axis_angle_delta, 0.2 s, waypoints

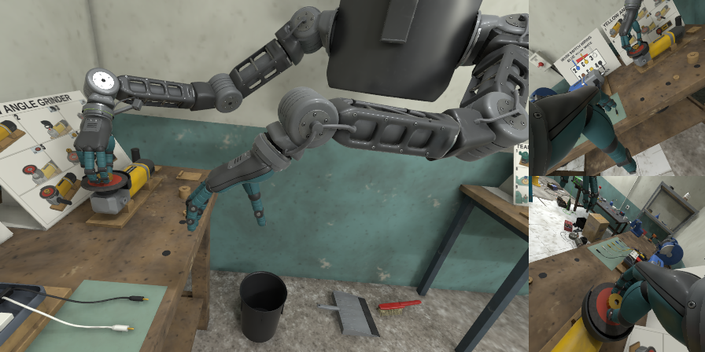R 550 -553 130, 2 1 -100, 80 60 2, 27, tips 16 27 124, 24 69 125, 5 70 124, -10 41 58. L 576 -175 164, 0 0 -100, -46 89 0, 96, tips 15 12 123, 21 -106 124, 4 -106 125, -13 -107 122. Base. Camera 890 15 427, -83 -35 -43, -43 90 10

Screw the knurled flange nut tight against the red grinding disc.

right position: 0.2 0.1 -0.2; rotation: 0.01 -0.02 -1.00 29.8; gripper: 1.3; thumb: 0.3 3.6 -1.5; index: -0.3 -1.8 -0.6; middle: 0.0 -1.5 -0.6; ring: 0.0 0.1 -0.1
left position: 0.0 0.0 0.0; rotation: 0.63 -0.77 0.11 0.1
base: 0.0 0.0 0.0
